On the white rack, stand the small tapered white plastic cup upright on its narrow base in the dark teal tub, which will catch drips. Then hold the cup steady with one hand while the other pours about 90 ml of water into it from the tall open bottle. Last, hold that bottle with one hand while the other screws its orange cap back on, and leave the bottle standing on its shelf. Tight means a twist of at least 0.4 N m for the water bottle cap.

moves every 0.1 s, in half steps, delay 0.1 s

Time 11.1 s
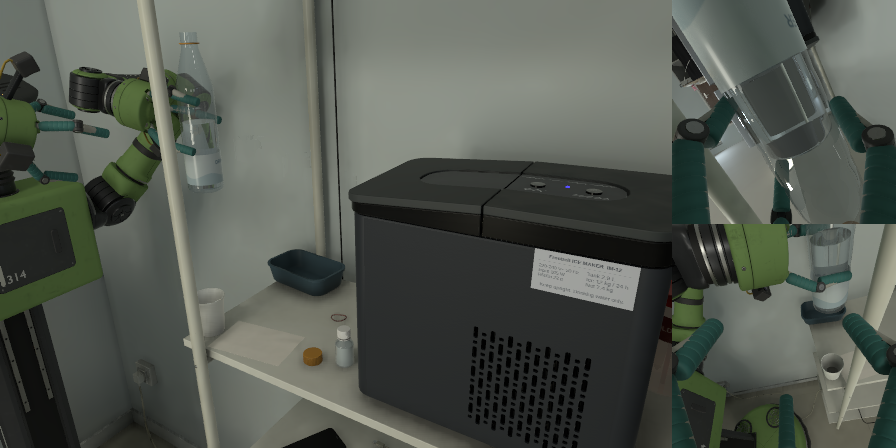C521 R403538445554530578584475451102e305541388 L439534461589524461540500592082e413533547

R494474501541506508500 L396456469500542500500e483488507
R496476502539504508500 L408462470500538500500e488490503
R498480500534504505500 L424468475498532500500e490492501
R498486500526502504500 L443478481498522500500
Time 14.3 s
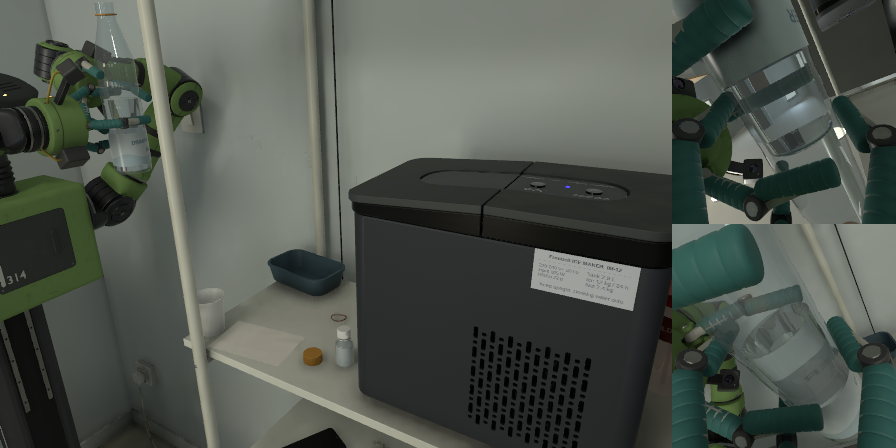C521 R414532463557505582582501442081e318542389 L415524453571523434568500573101e410531547

hold
hold
hold
R498498500
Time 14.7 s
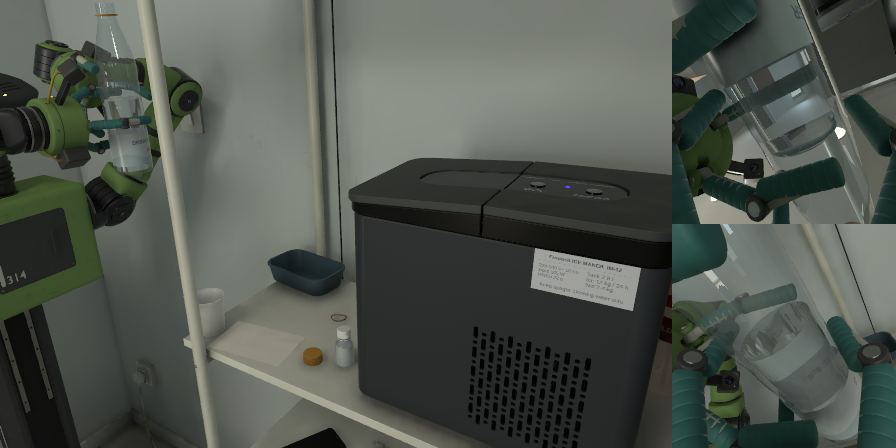C521 R414532463557505582582501442081e318542389 L415524453572523434568500574102e410531547

L498500502
R500500498 L496498504
R505500494 L489496507
R509502491 L483494515
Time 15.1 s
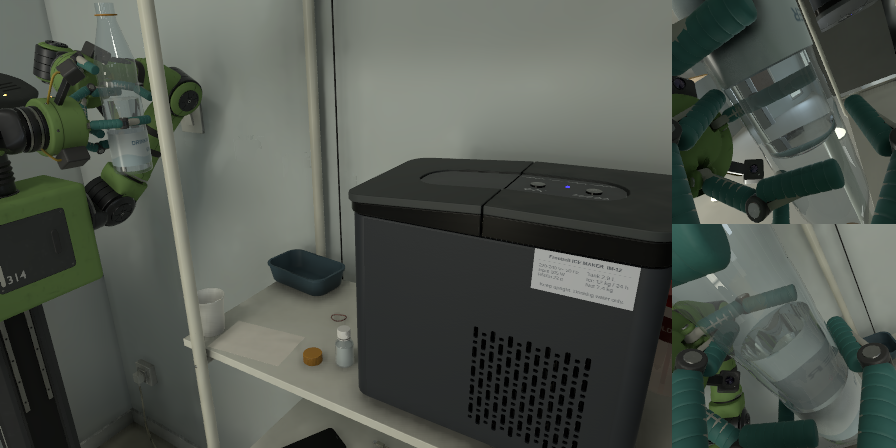C521 R414532463557504582582500442081e318543389 L414524453571523434568500574102e409531547

R511502489 L476492520
R515504485 L469490527e498498504
R518506483 L469490529502500502500e502500500
R518512481 L473494530504500504500
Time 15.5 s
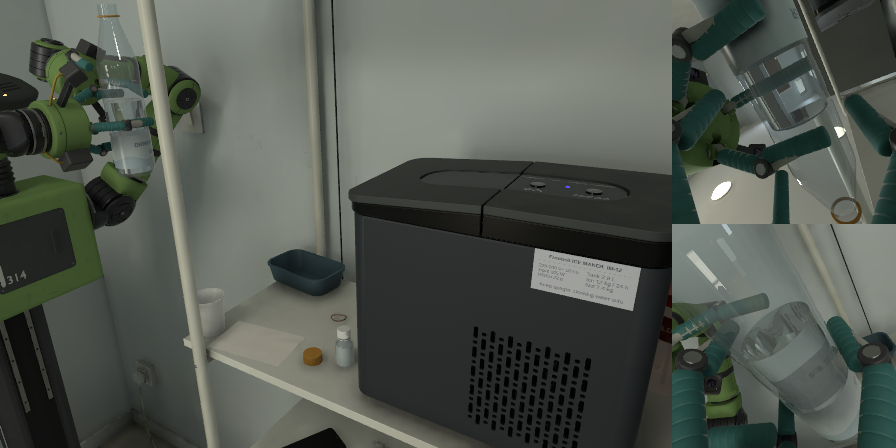C521 R416533460557505582582500442081e320544388 L410523457571523434568500574102e409530548

R512522479 L486502525507500509500
R506536478e497518486 L500512520513498515500
R498556476500502500500 L513520517518498524500
R492578473500504500500 L521530514521498530500
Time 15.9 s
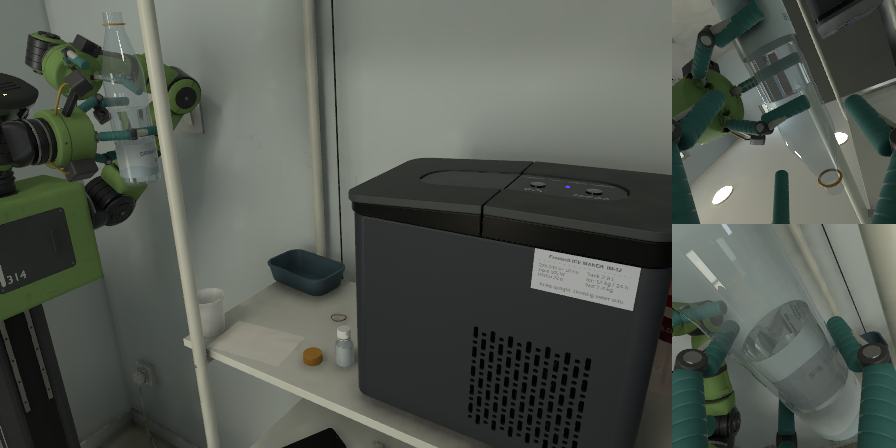C521 R418538457558504582582500442081e320547386 L408524461570531436567501574102e409531549

R489590471 L527536514523498534500
R487588471500504500500 L531540513525496534500e510508495
R488572477 L531542513525496536500e508506497
R491554485 L531546515525496536500e511508493
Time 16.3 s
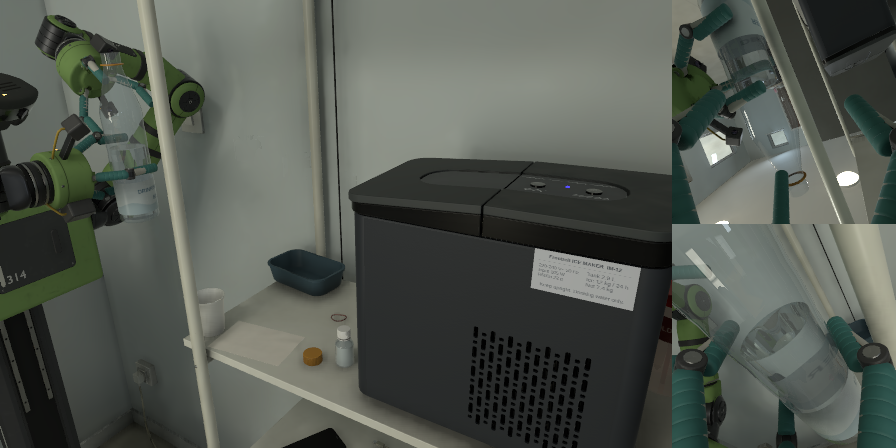C521 R417553451560504580580501440081e317557379 L413530464562554443566504575102e411532548

R495532493498500500500 L529550515525496536500
L531554513525496536500
R500504500 L534560507523496536500
L532566505523496538500
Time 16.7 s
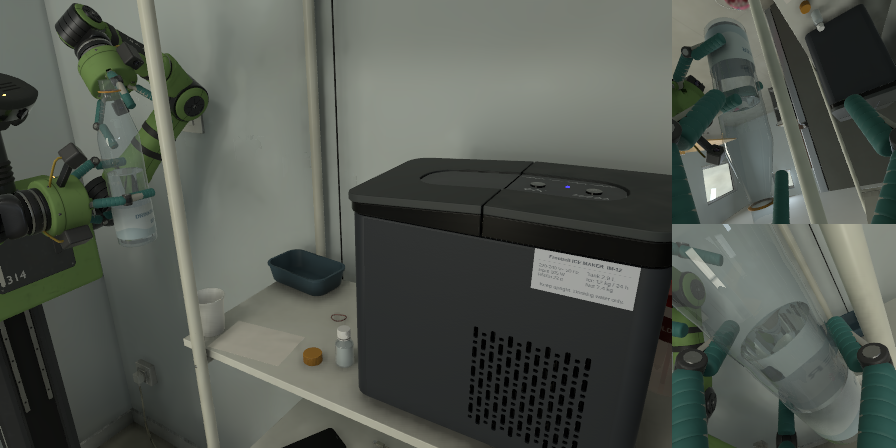C521 R416559450560504580580500440081e317559378 L418539466548575454563507578102e415535545

R498498500 L532574503523496538494
L530578501523496538500
L532586499521498538491e534534483
L532592497521498538500e534538483
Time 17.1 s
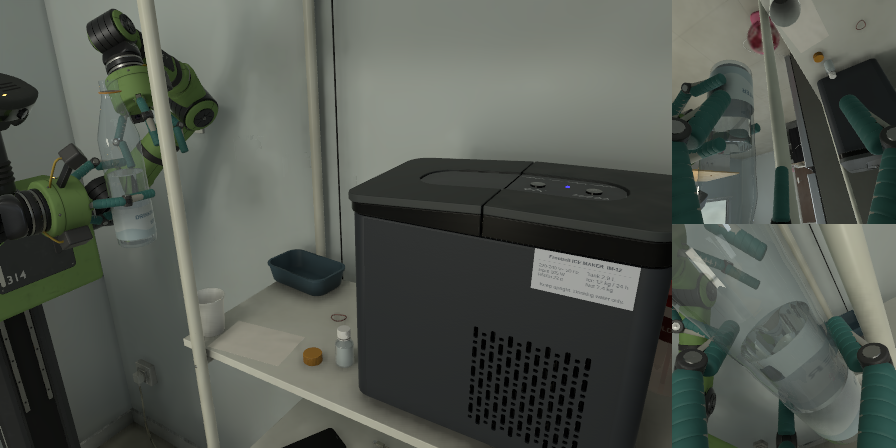C521 R416559450560505580580500440081e317559378 L424552466529590466559511580093e421541542

L533600493521500538500e536544481
L533606491521500538500
L533612487521502538500
L533614485521502538500
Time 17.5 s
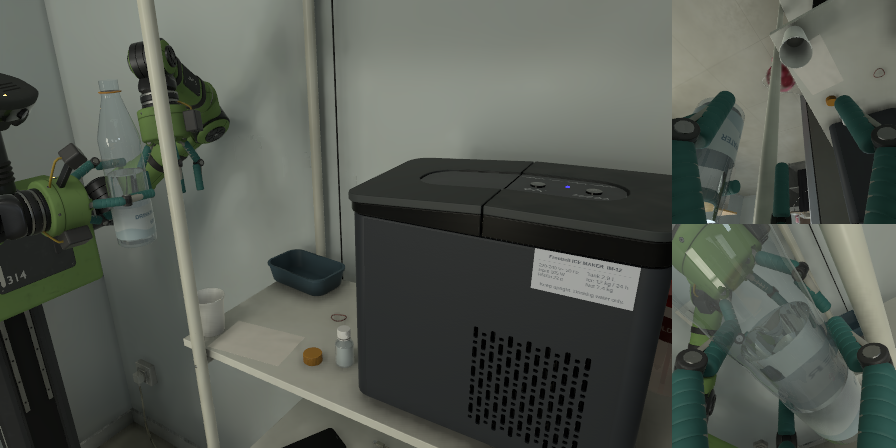C521 R416559450560505580580500440081e317559378 L430571465506597478555515582089e428550538

L531618485521504536500
L531618485519504534500e529558462
L527614484517504530500
L526602484516504527500
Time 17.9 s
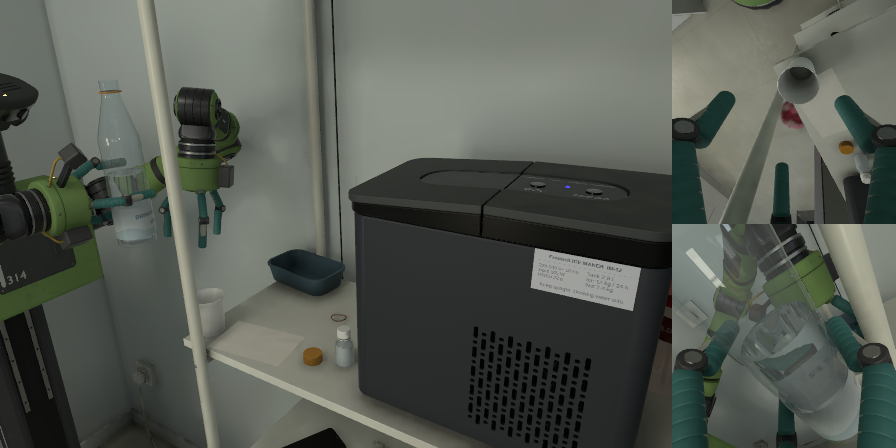C521 R416559450560505580580500440081e317559378 L436592462483598491554517583089e434561531

L521584488514504521500
L515560491511504515500
L509536495505502509500
hold
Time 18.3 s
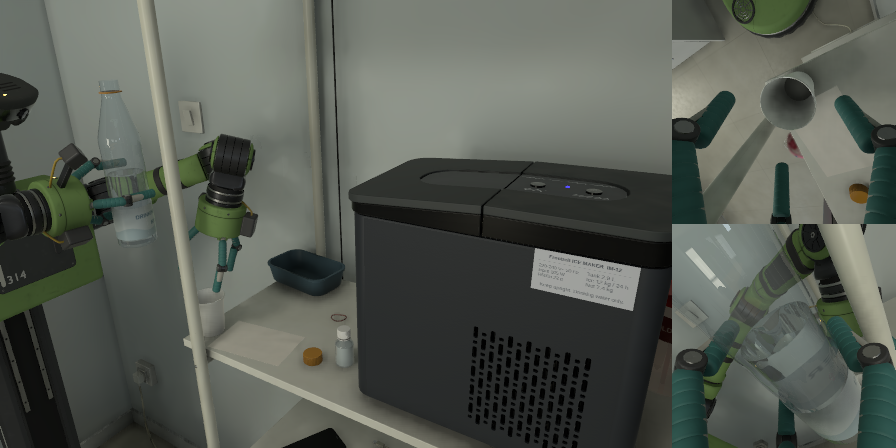C521 R416559450560505580580500440081e317559378 L440606460470595500554517583089e436568525

hold
L500500500
hold
hold
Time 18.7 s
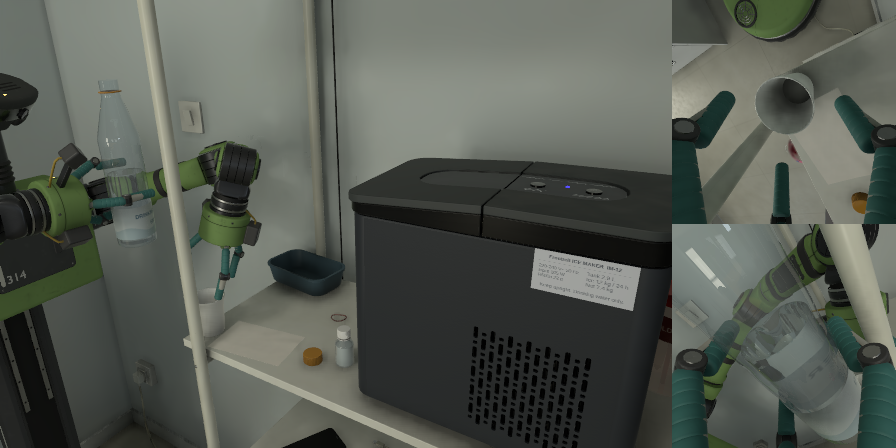C521 R416559450560505580580500440081e317559378 L440607460469595500553517583089e436568525

L498504500
L496510502
L494522501
L492530501500500500494
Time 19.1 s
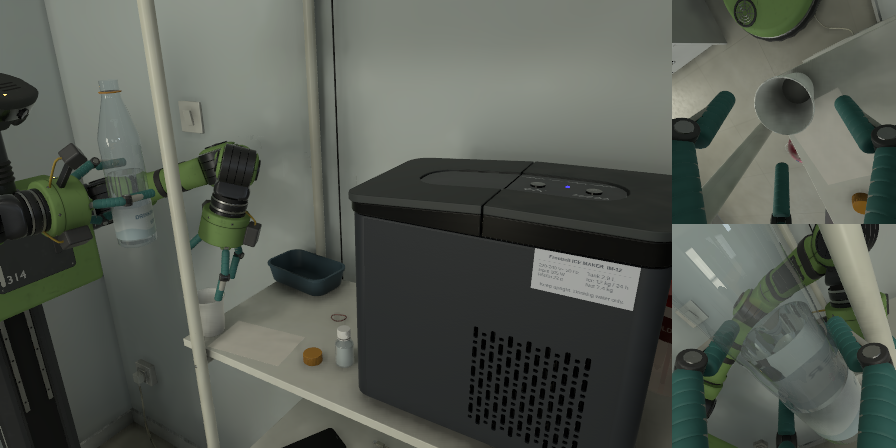C521 R416559450560505580580500440081e317559378 L440609460470595500553518583089e436569526

L488538499
L488538499500500500488
L488536501e503508506
L490532501
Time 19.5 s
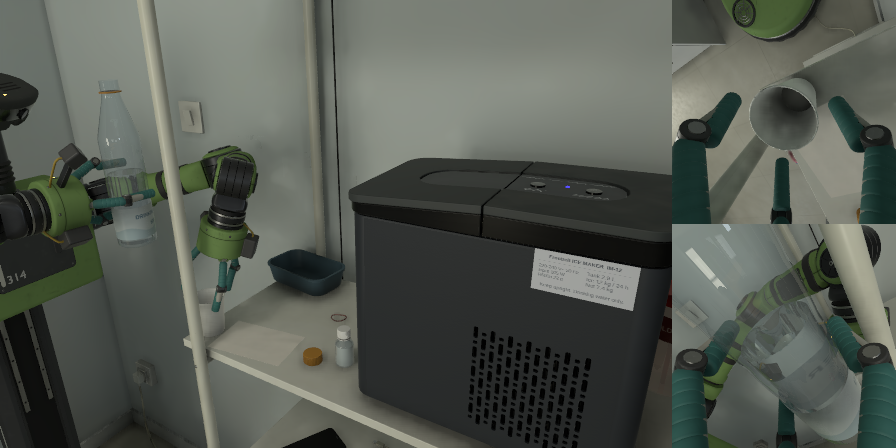C521 R416559450560505580580500440081e317559378 L438615460469595500554517583077e437572527

L492524501
L494516499
L496508500
hold
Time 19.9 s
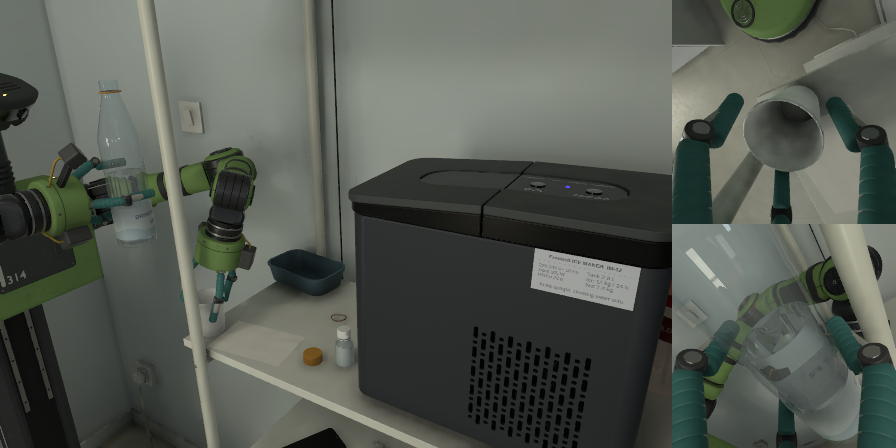C521 R416559450560505580580500440081e317559378 L437619460469595500554517583077e437573528

hold
L500500500500500500483
hold
hold
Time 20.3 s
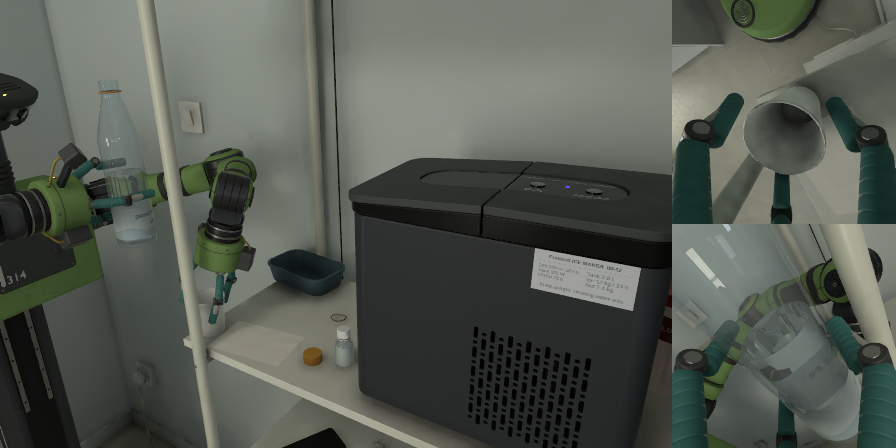C521 R416559450560505580580500440081e317559378 L436620460469595500553517583067e437573528

L500502500500500500497
hold
hold
L500502502500500500496
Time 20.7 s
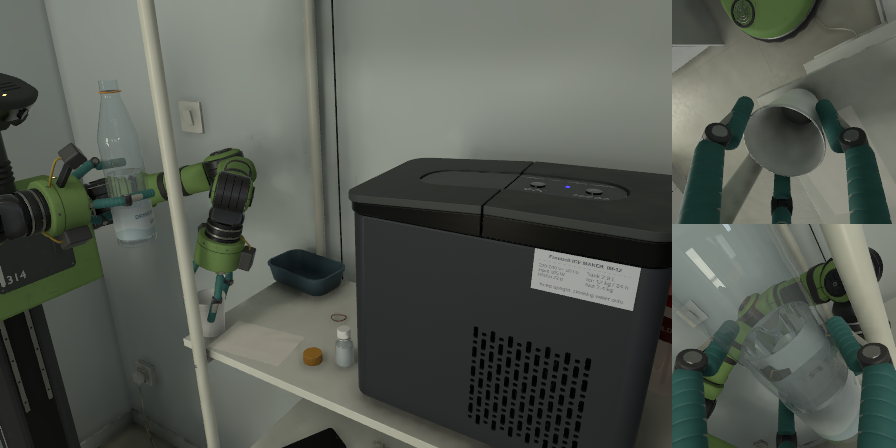C521 R416559450560505580580500440081e317559378 L437619460469595500553517583060e437573527

L500502502500500500509
hold
hold
hold
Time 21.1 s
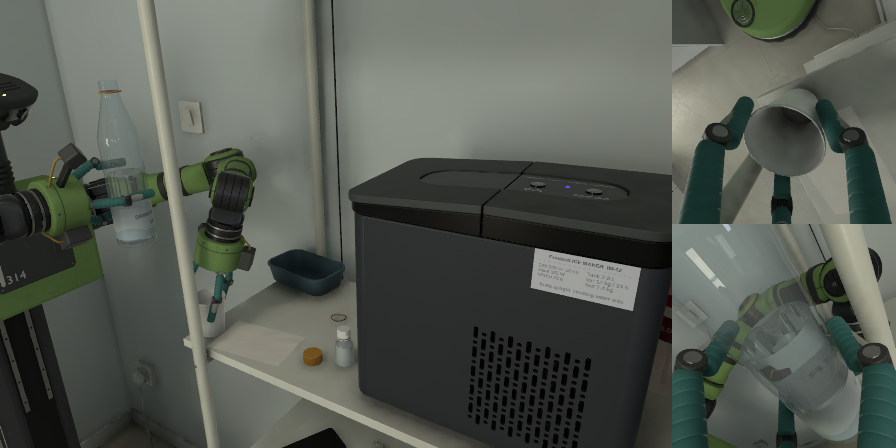C521 R416559450560505580580500440081e317559378 L436619460470595500554517583060e437573528

hold
L500500500500500500504
hold
hold
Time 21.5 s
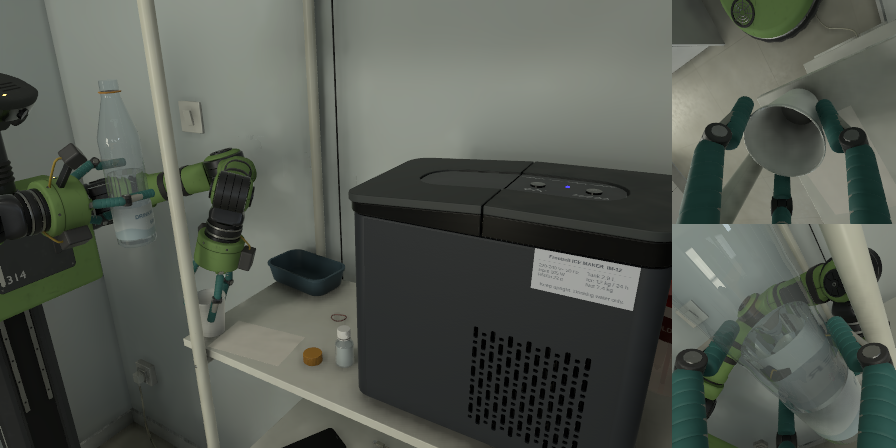C521 R416559450560505580580500440081e317559378 L436619460470595500554517583060e437573528

hold
L500498500
L500492500
L502480502500504500500
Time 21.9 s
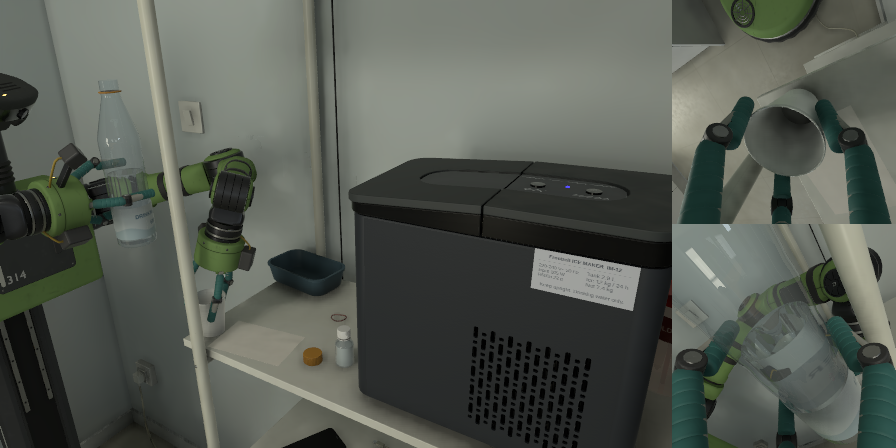C521 R416559450560505580580500440081e317559378 L437619460470595500554517583060e437573528

L502466504500508500500
L505452507500516500500
L511444511500526500500
L521442516502532500500e488470481
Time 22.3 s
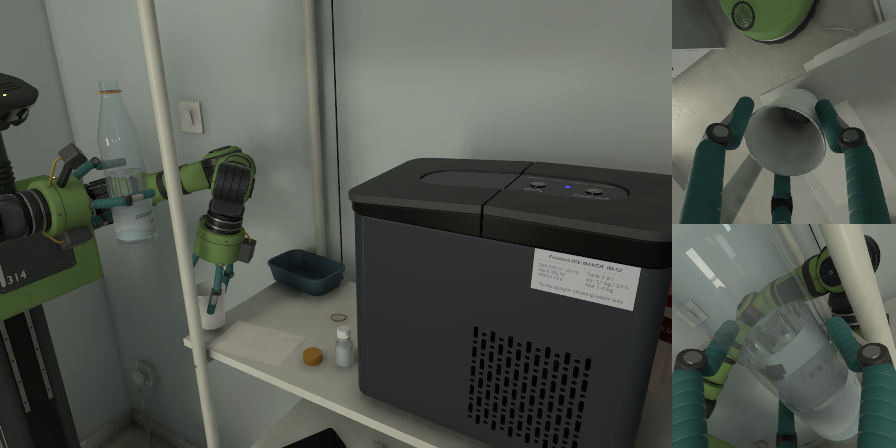C521 R416559450560505580580500440081e317559378 L437613461470595501559518579059e437570526

L526448520502538500500e486466481
L534460525500540500500e485464487
L538472529500542500500e487470489
L543482532500542500500e489476491
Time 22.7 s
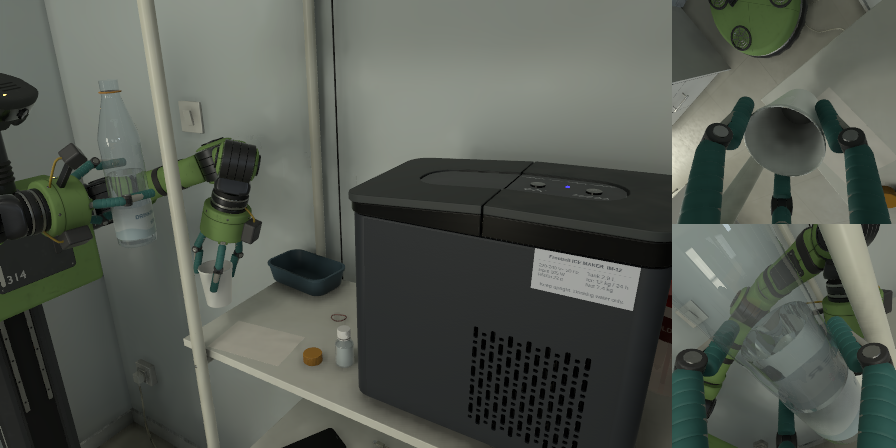C521 R416559450560505580580500440081e317559378 L442604465470595509575518563059e434564523

L547490534500542500500e491480491
L549494536500542500500e491482493
L549496536500544498500e493484493
L549496536500544498500e493484493
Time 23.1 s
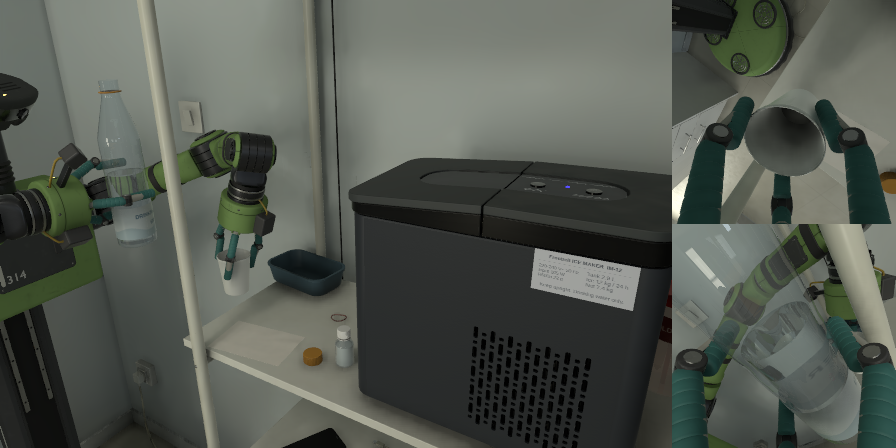C521 R416559450560505580580500440081e317559378 L451602471473595516589518541059e433561522

L551496537500542498500e493486493
L551498539500542500500e494488497
L549500540500542500500
L548500542500544498500
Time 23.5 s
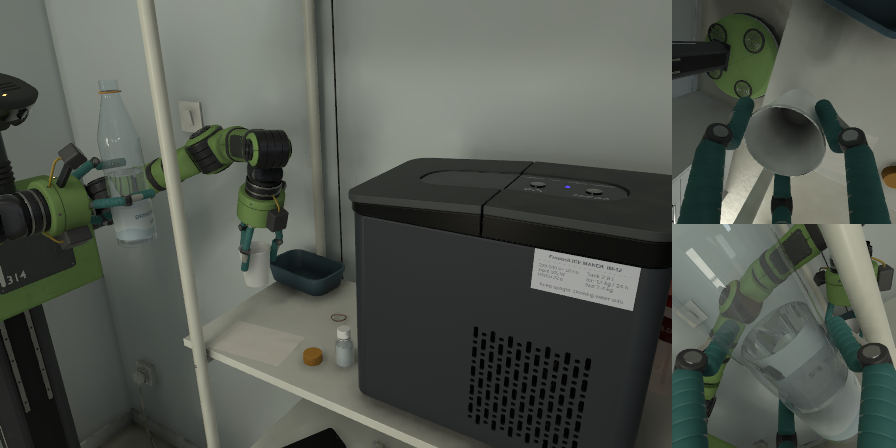C521 R416559450560505580580500440081e317559378 L459602477478595522596518520059e432559521

L548500546500542498500
L546502548500542500500
L546502550500542500500
L546504550500544500500
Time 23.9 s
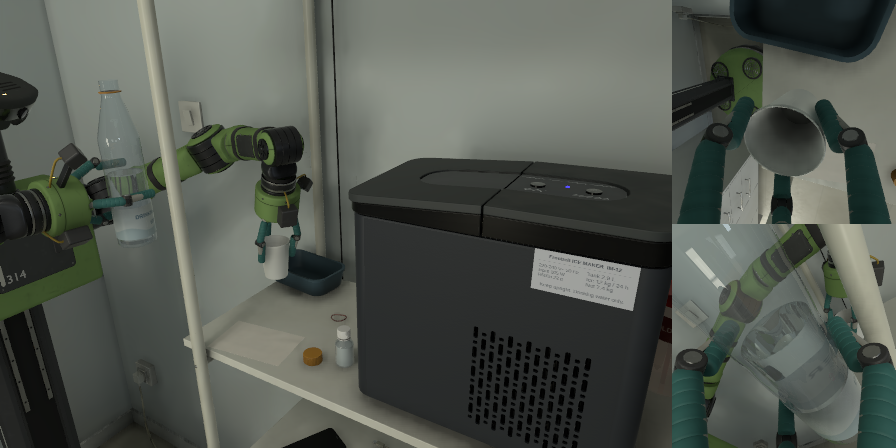C521 R416559450560505580580500440081e317559378 L468602486485595527598518490059e433560524

L546502550500544498500
L546504548500542498500
L546504548500542500500e500498526
L544506546500540500500
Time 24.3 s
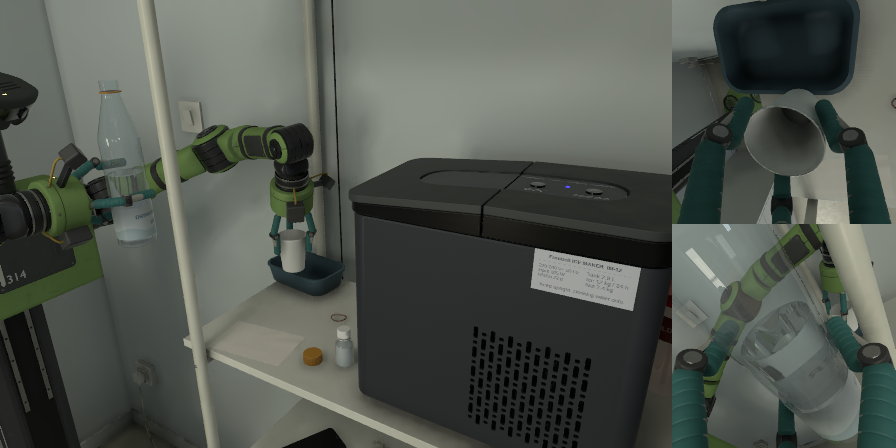C521 R416559450560505580580500440081e317559378 L477603495494595530592517465059e434560529

L540508542500536500500
L533510533500528498500
L524510524500520500500
L515508515500514500500
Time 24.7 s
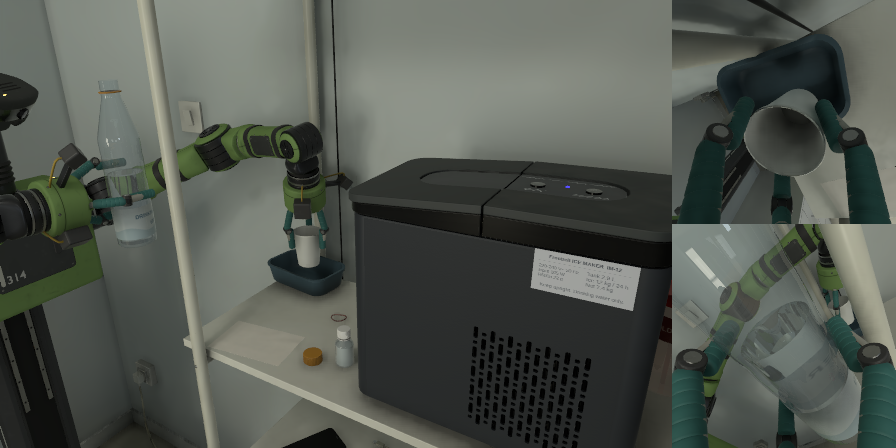C521 R416559450560505580580500440081e317559378 L484605502500595531582517446059e434561533

hold
L502500500
hold
hold
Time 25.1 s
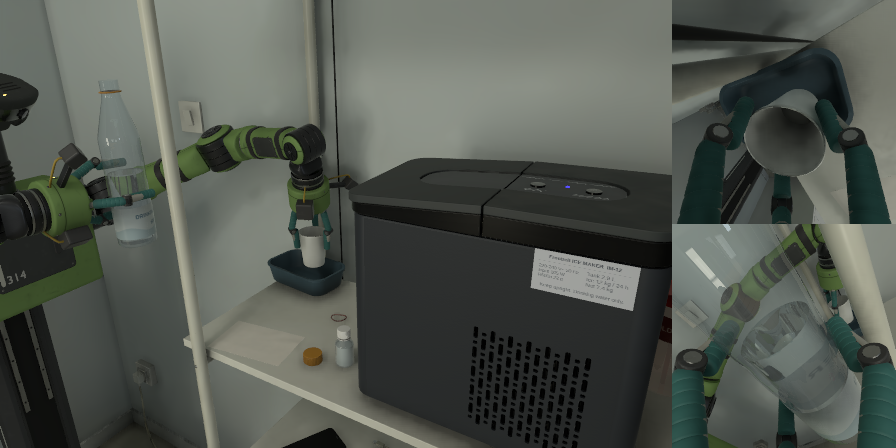C521 R416559450560505580580500440081e317559378 L485605503501595530580518442059e434561533

hold
R501506508502500502500 L500504500
R504514518504500504500 L498512500
R507528537505500509500 L498522502
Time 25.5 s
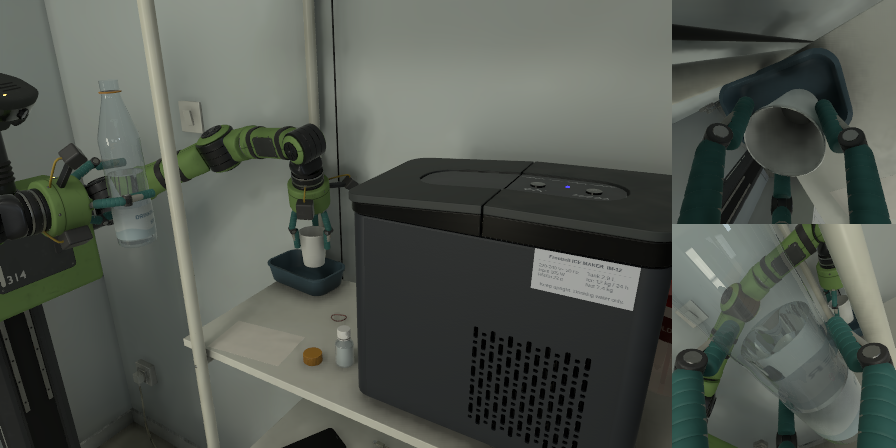C521 R416560450560505580580501440081e318560378 L485606503501595530580518442059e434562534

R512538551509500511500 L500532502
R514552568513498515500 L500540502
R517564580514498519500 L500544500
R518572588516498522500 L500542500
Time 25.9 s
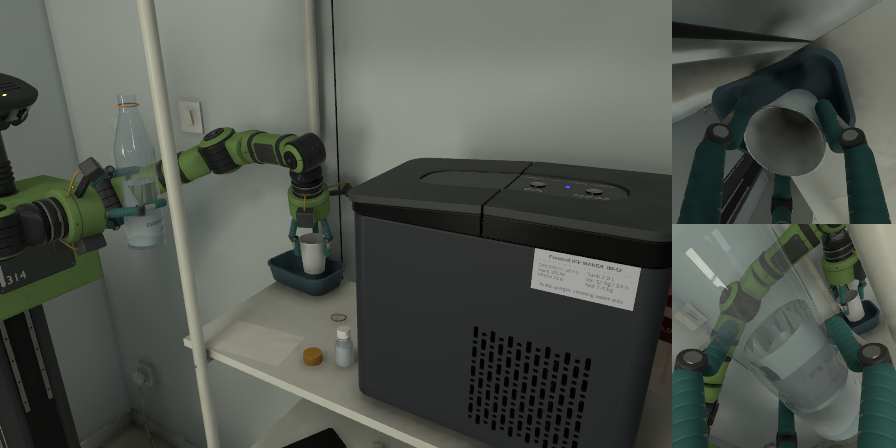C521 R418567460559504581580511441081e326564378 L485612503501595531580518442059e435564536

R520574592516498524500 L500534500
R520574596518498524500 L498526500
R522572596520498526500 L498518500
R523572598520498526500 L500510500
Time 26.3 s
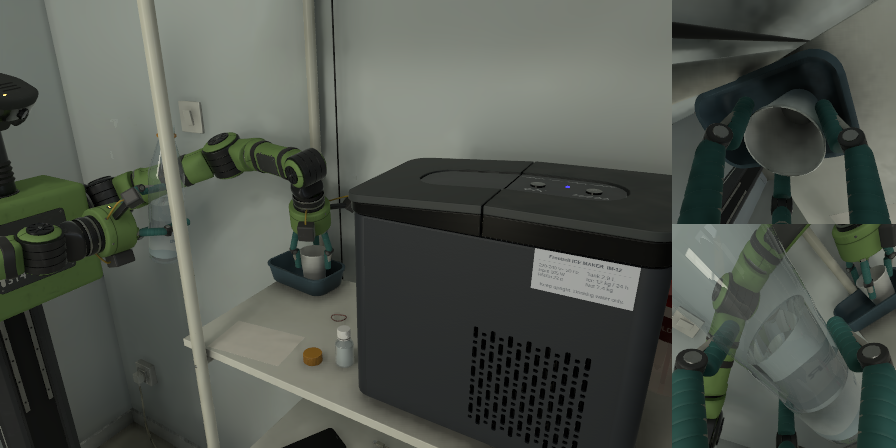C521 R422581477557505582578529444081e342577381 L485618503501595531580518442059e436567537

R523570598520498528500 L500506500
R526566597522498528500
R528564597521498530500
R530560595523498530500e566598572
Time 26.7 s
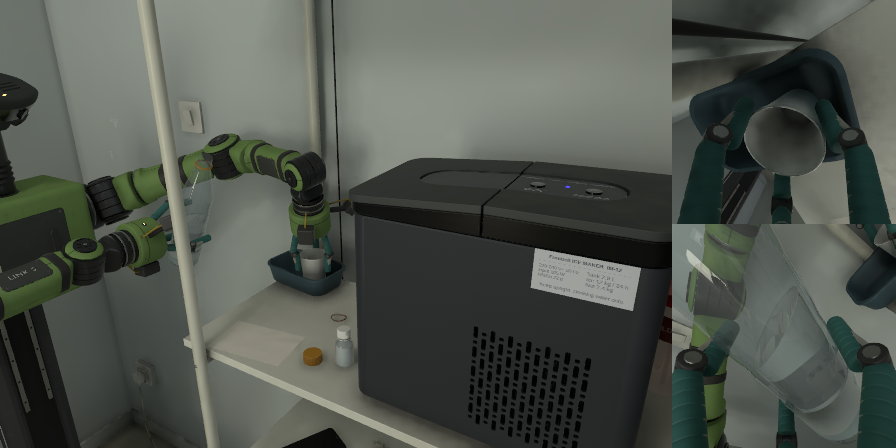C521 R426593495556504583571549450081e357593391 L485618503501595530580517442059e436567537

R530556593523498530500e558588575
R532550591525498532500e549580579
R532542587525498532500e545564582
R535536585525498534500e539554582
